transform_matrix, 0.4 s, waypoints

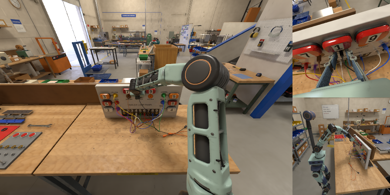R 688 193 279, 70 -1 -71, 1 -100 2, 33. Base. Head 0 34. Camera 9 135 728, 83 0 -56, 0 -100 0
matrix: 0.710 0.007 0.704 0.688 0.016 -1.000 -0.006 0.193 0.704 0.016 -0.710 0.279; gripper: 0.033
base: 0.000 0.000 0.000
head: 0.000 0.595

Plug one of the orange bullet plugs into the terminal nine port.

matrix: 0.721 0.029 0.692 0.668 0.032 -0.999 0.009 0.189 0.692 0.015 -0.722 0.290; gripper: 0.034
